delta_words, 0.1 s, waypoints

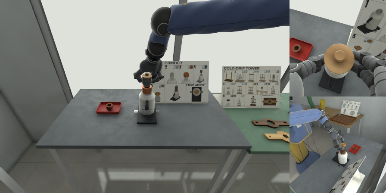R 11 344 715, -15 82 56, 97 0 25, 48, tips 0 -35 176, 15 35 177, -15 36 178. Base. Camera 584, 0 54 84, 100 0 0

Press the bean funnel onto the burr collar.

R left 1 up 1 tipaway 0 close 14t500508498i500493499m500493499 B500500499
